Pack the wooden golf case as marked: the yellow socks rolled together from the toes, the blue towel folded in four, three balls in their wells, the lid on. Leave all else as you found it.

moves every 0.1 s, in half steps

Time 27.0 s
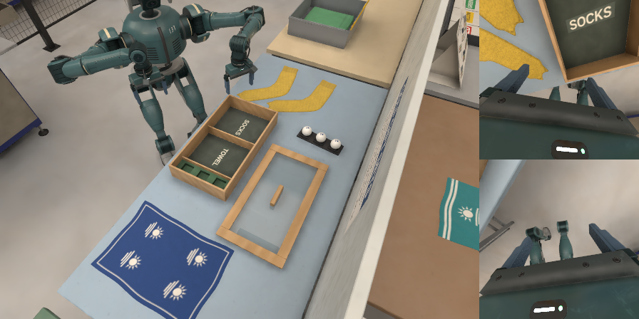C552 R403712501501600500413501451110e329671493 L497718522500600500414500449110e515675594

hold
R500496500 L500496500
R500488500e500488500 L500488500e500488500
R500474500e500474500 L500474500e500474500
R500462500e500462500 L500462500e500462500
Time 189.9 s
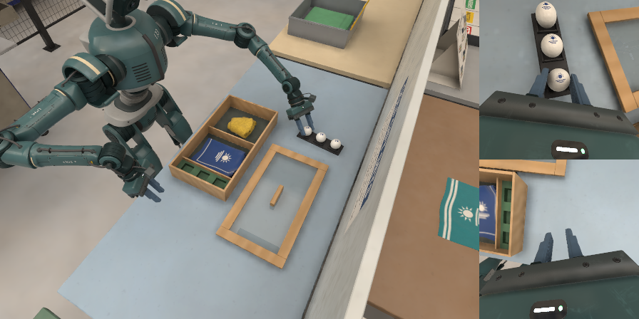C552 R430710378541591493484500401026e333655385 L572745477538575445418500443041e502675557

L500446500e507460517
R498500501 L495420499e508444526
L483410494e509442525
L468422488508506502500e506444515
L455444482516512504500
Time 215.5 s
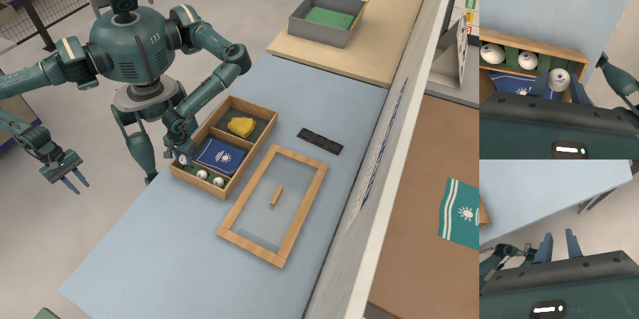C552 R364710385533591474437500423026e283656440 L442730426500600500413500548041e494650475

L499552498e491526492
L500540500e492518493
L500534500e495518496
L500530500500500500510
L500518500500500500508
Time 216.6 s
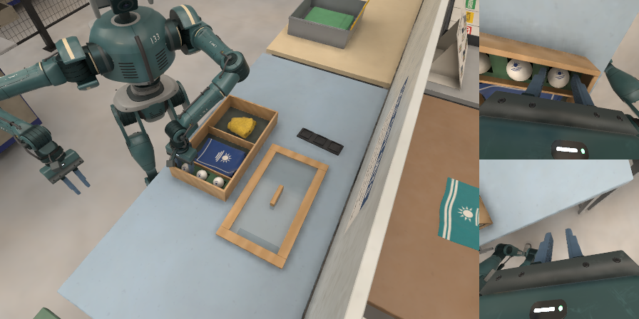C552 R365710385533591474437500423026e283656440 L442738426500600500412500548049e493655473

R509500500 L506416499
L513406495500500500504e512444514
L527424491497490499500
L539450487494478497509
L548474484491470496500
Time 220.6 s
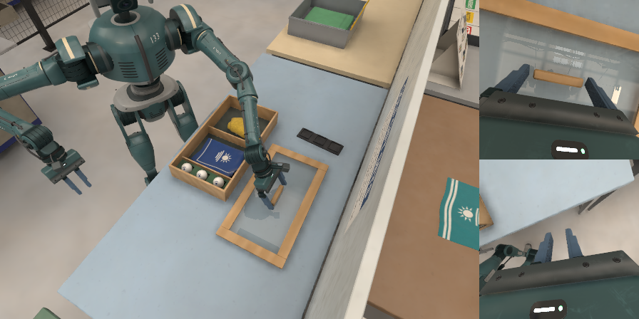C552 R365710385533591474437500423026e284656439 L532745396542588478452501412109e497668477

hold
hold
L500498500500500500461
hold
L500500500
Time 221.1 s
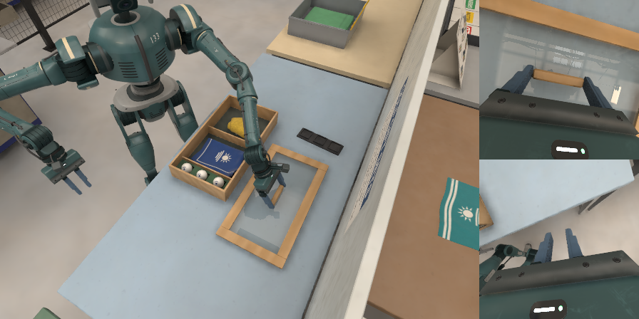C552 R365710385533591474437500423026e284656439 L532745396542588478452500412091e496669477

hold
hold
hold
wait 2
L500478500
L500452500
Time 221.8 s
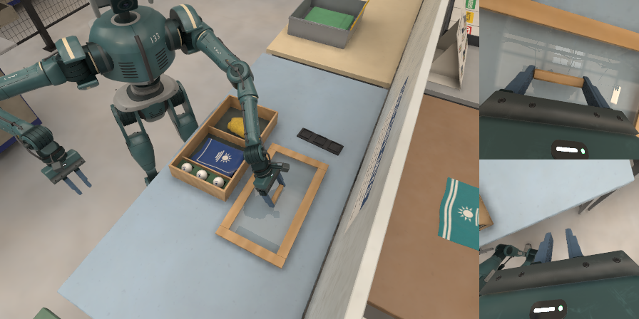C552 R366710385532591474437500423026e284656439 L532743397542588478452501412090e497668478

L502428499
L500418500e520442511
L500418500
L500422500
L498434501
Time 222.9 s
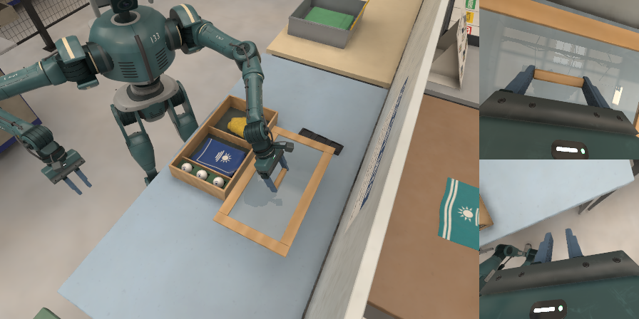C552 R366710385532591474437500423026e284656439 L532717396542588478452500412090e503651482

B500500519
B500500537
B500500550
R501500502 B500500553
B500500545
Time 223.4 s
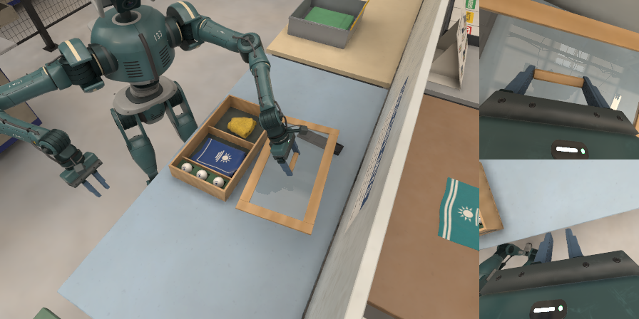C552 R384710382536591478448500415026e296656424 L548717417544588484465500406090e507651497

B500500529
hold
hold
hold
hold
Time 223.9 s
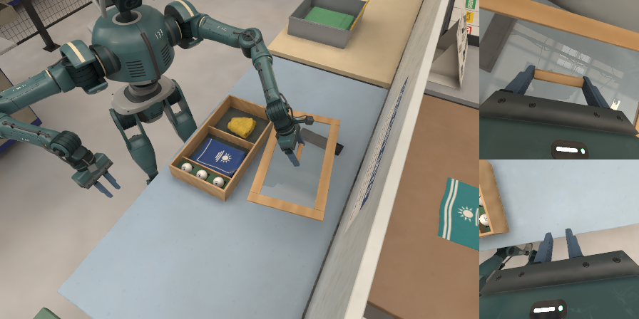C552 R391711382537591480452500412026e301656419 L552717424545588486469500405090e508651503

hold
L484496509
L467496519500502500500
L446496531500506500500
L429498541501506502500
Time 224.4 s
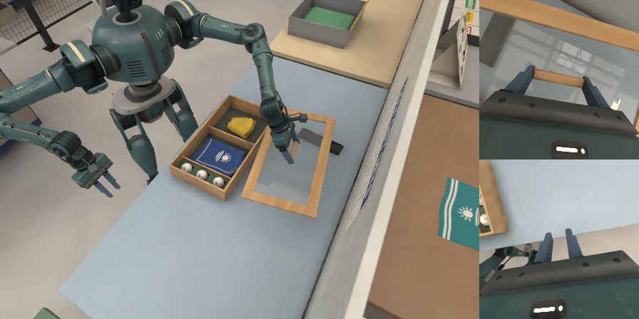C552 R391710382537591480452500412026e301656420 L546717428545588485468500405090e511648508

L417498545501506502500e519470542
L416496546500506500500e515470538
L417496548500508500500e512476533
L417498548501508502500e508480526
L416498546501506502500e506482522
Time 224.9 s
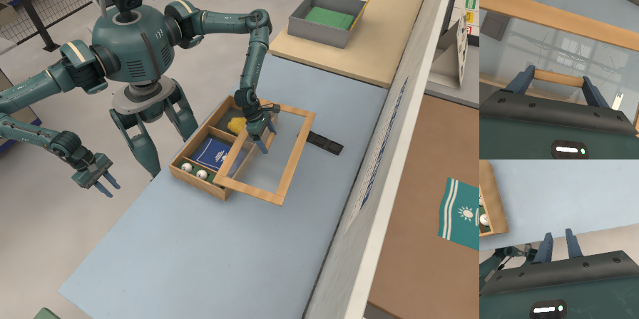C552 R391711382537591480452500412026e301656420 L524717440544588481461500408090e515641518

L414498547503506501500e503488514
L417498548503508501500e501488511
L418496547500508500500e499488507
L418498547500506500500e498492501
L417498545501506502500e497496495
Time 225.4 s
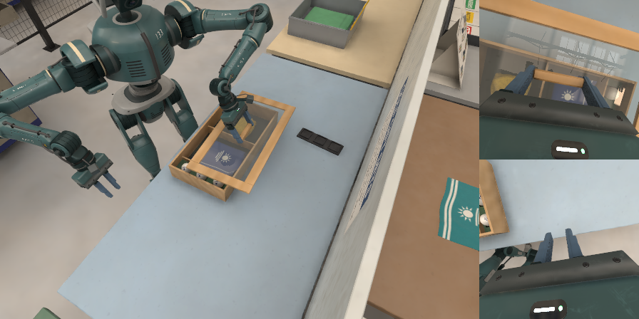C552 R391710382537591480452500412026e301656420 L501717452543588479456500410090e516638521

L421496543501508502500e494496490
L426498540502508499500e492494482
L445498529e492494482
L467498519500502500500e494496490
L484498509
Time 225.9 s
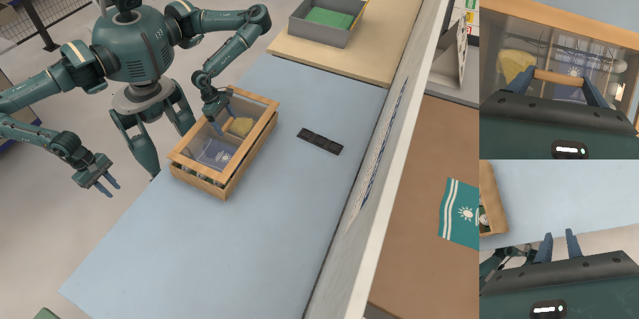C552 R391711382537591480452500412026e301656420 L484717461541588477452500412090e514637518

L497496502500502500500
hold
L500498500
L500502500
L502518496
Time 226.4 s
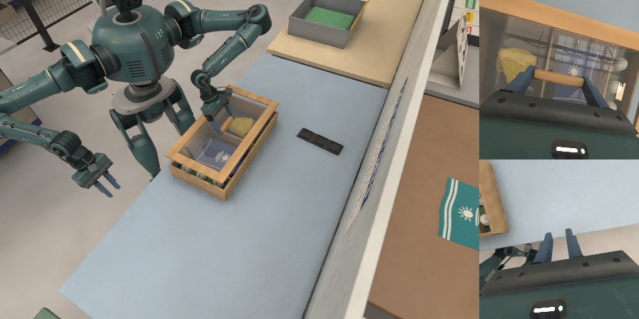C552 R391710382537591480452500412026e301656420 L484717461541588477451500413090e514638518

L505534493499498498500
L506540494
L502534496
L501526497
L500520500
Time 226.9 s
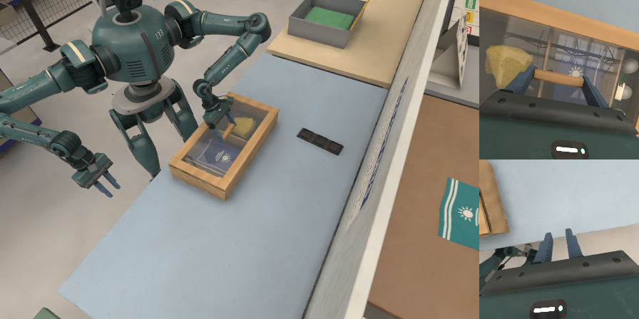C552 R391710382537591480452500412026e301656420 L485727460542588477452500412090e514644515

L496512500
L496510500e495500491
L495506499
L496502498
L499502498
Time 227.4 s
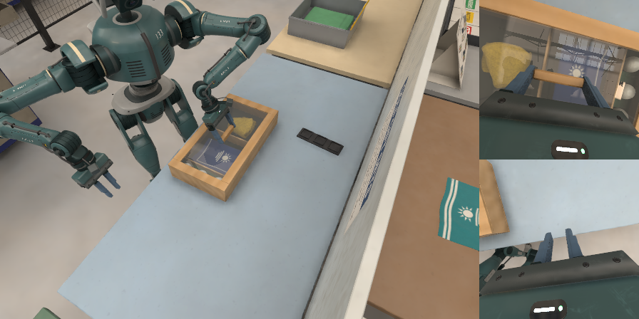C552 R391710382537591480452500412026e301656420 L484728460542588477452500412090e514645513

L502502499
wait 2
L502504499500500500516
L502498499
L503472501
L505440504
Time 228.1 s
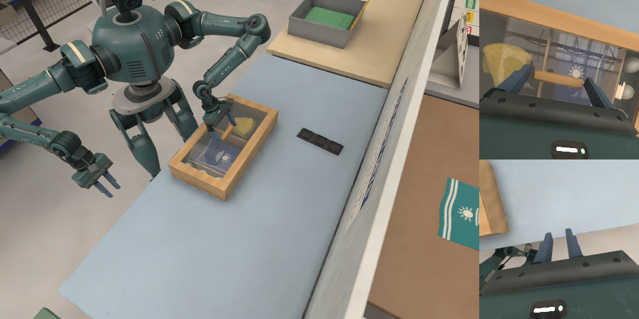C552 R391711382537591480452500412026e301656420 L485726459542588477452500412106e514643514

L514418513e509448543
L527406524e512442565
L541410536e512446585
L550420543
L545436539
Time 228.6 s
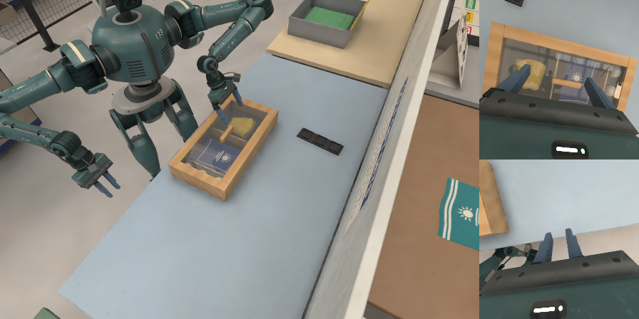C552 R391711382537591480452500412026e301656420 L493703467542588477452500412106e517630534

L532454528
L517476513
L507492505
hold
hold
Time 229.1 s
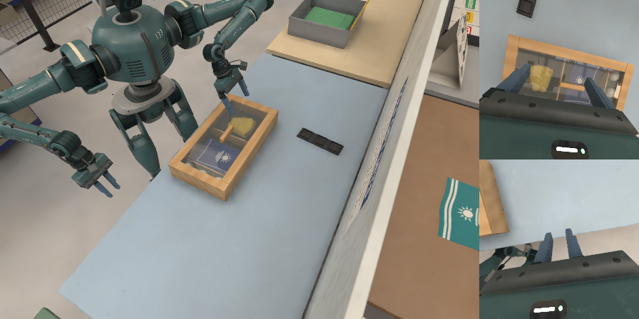C552 R391710382537591480452500412026e301656420 L498696471542588477452500412106e517629543

hold
hold
hold
hold
hold
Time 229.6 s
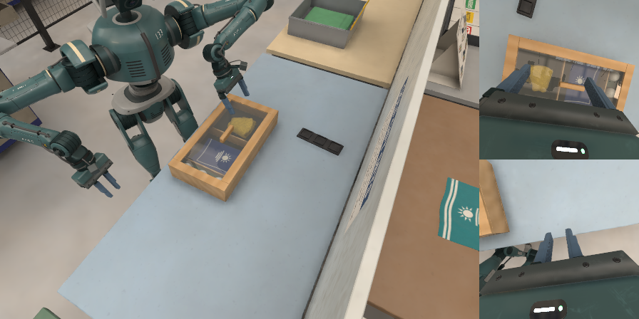C552 R391710382537591480452500412026e301656420 L498697471542588477452500412106e517629543

hold
hold
hold
hold
hold
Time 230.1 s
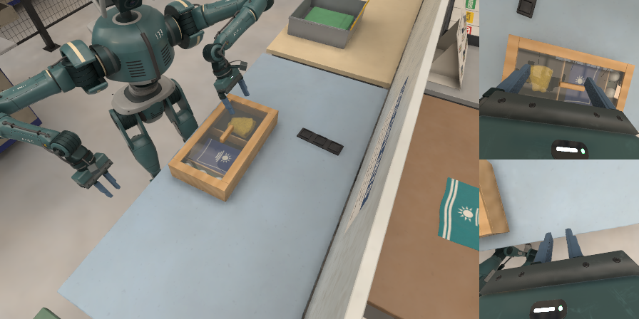C552 R391710382537591480452500412026e301656420 L498697471542588477452500412106e517629543

done
